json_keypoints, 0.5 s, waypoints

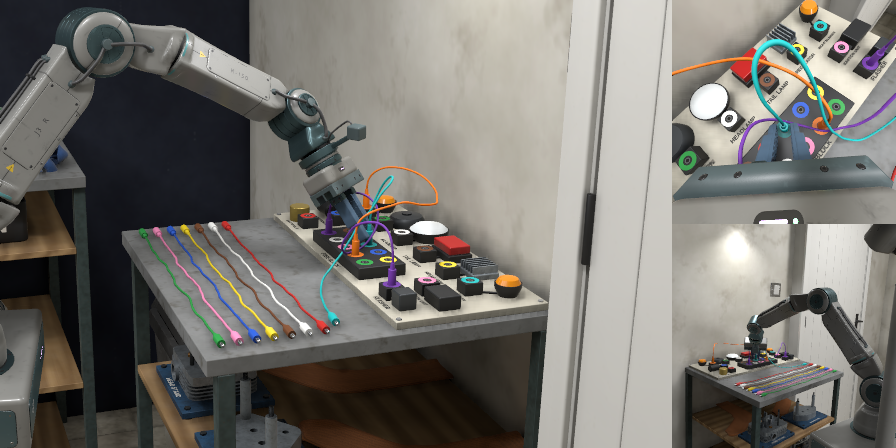R 696 123 53, 48 -33 -81, -57 -82 0, 18. Base. Camera 314 -1588 606, 18 94 -29, 98 -19 2
{"arm": {"points": [638.6, 162.5, 150.8, 706.6, 138.3, 53.0, 685.1, 107.5, 52.9]}, "base": [0.0, 0.0, 0.000]}

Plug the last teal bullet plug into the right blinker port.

{"arm": {"points": [582.7, 178.4, 244.0, 649.5, 157.1, 144.8, 628.8, 125.7, 144.7]}, "base": [0.1, 0.0, 0.000]}
